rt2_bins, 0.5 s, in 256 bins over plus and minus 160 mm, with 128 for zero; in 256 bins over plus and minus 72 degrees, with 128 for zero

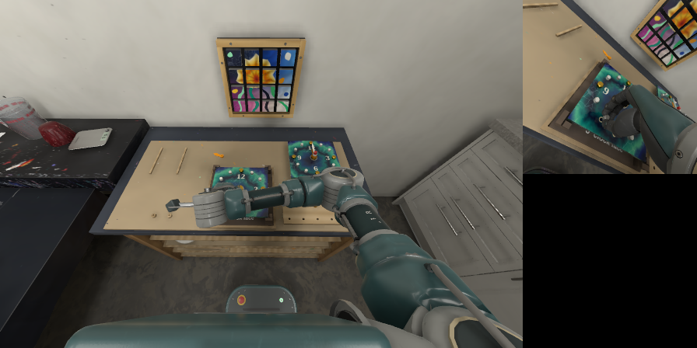R 397 128 884, 0 0 -100, 100 0 0, 3, tips 15 37 125, 24 56 125, 6 54 125, -10 43 56, -22 42 51. Base. Head 0 54. Camera 126 -1 1442, 59 0 -81, 0 -100 0

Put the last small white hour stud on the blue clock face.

0 128 128 122 128 128 128 255 128 128 128 128 128 128 128 128 128 128 128 128 128 128 128 128 128 128 128 128
